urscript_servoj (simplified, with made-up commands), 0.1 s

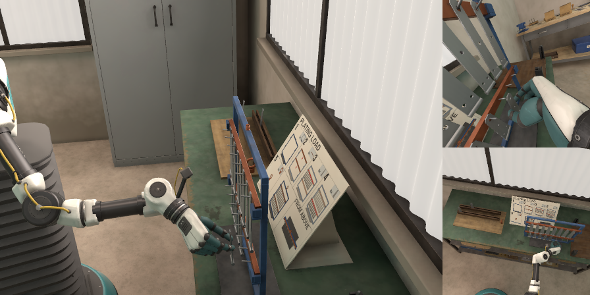R joints 20 41 71 -17 -53 134, 542 -672 913, 80 -25 -55, -29 -96 1, 10, tips 15 28 124, 15 63 126, 7 44 68, -10 41 60, -21 40 55. Torso joints 315. Base. Camera 213 -1472 1681, 32 81 -49, 92 -38 -3
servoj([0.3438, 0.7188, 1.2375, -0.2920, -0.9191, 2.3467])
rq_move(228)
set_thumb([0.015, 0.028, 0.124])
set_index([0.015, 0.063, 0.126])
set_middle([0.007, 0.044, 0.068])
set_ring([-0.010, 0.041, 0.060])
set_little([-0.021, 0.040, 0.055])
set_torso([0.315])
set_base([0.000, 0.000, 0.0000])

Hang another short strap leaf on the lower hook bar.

servoj([0.3676, 0.7060, 1.2070, -0.3076, -0.9052, 2.3418])
rq_move(255)
set_thumb([0.016, 0.034, 0.123])
set_index([0.016, 0.057, 0.124])
set_middle([0.006, 0.044, 0.068])
set_ring([-0.010, 0.041, 0.061])
